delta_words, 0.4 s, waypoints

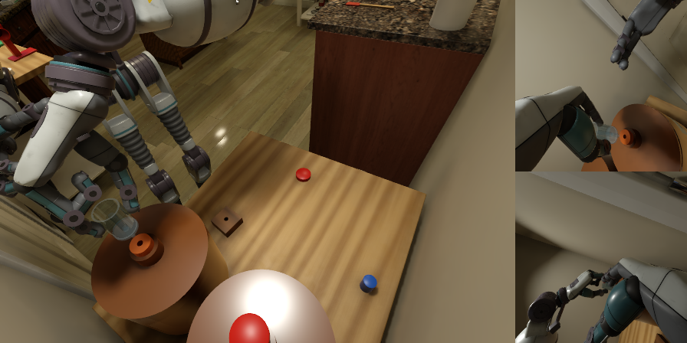R -403 255 317, 97 -21 13, 16 15 -98, 119, tips 21 -14 152, 30 130 154, 6 130 155. L -244 300 184, 25 92 -29, 73 2 68, 19, tips 22 -30 153, 23 -83 155, 9 -56 79. Base. Camera 628, -9 77 63, 99 11 0

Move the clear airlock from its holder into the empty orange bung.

R right 1 away 1 tipaway 0t500500500i500500500 L left 1 down 10 near 3 tipnear 1 close 15t501485496i502516496m500500500 B499500500
